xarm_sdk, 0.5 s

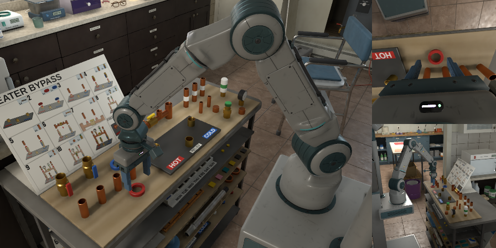R 485 228 60, -1 0 -100, 10 99 0, 66. Base. Camera 55 705 696, 41 -71 -58, -86 -51 2
arm.set_servo_cartesian([484.5, 227.6, 59.6, 179.9, -0.5, 174.2])
arm.set_gripper_position(513)
base.move(0.0, 0.0, 0.0)

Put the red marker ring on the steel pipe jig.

arm.set_servo_cartesian([487.2, 232.3, 52.4, 179.8, 0.0, 173.7])
